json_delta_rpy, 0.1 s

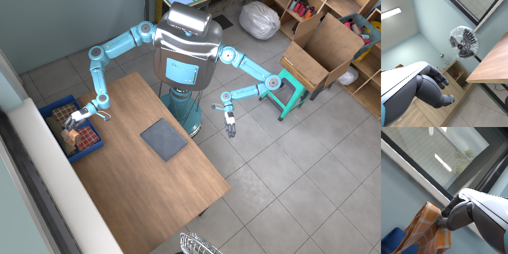R 705 -452 215, 59 -43 -68, 55 -41 73, 0, tips 14 35 125, 18 50 125, 5 50 126. L 426 379 114, 59 26 -77, -70 -31 -64, 28, tips 15 -25 125, 21 -68 125, 4 -68 125. Base. Camera 1244 135 1505, -50 0 -87, -23 97 13

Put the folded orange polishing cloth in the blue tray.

{"right": {"position": {"x": 2.9, "y": -7.0, "z": -1.8}, "rotation": {"roll": -0.5, "pitch": -0.2, "yaw": 0.5}}}
